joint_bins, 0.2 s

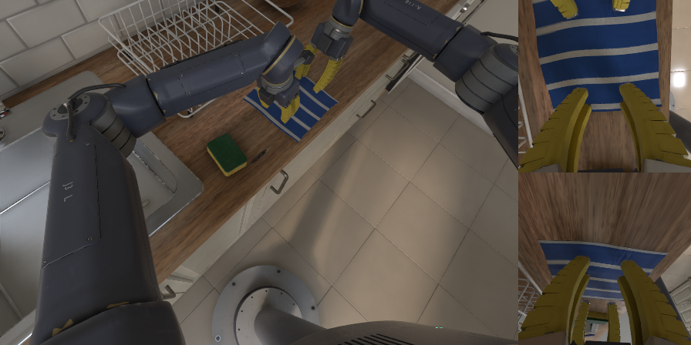R joints 78 15 -84 52 -116 105 -129, 712 -91 927, -21 23 -95, -75 -66 0, 47. L joints 67 23 -75 99 -147 98 -7, 617 17 928, 20 -23 -95, -75 -66 0, 48. Camera 176 185 1495, 40 -15 -91, -11 -99 11

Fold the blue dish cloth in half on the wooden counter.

126 127 128 126 128 126 127 108 126 128 127 127 127 126 128 110
